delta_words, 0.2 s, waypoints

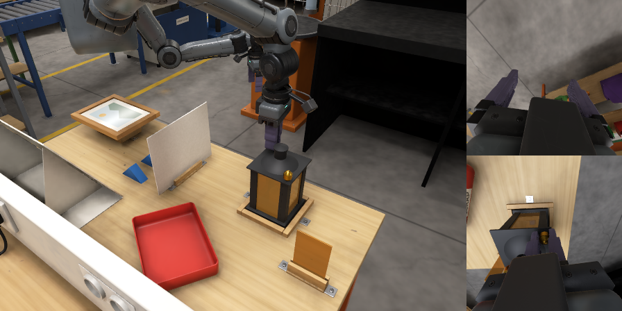R 99 510 753, 0 100 0, 45 0 89, 19. L 93 681 1464, 0 100 0, 25 0 -97, 94. Base. Camera 684, 0 59 81, 100 1 0

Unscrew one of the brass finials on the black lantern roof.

R right 1 up 1 near 1 ccw 27 tipright 1 close 6 L right 0 B500500500
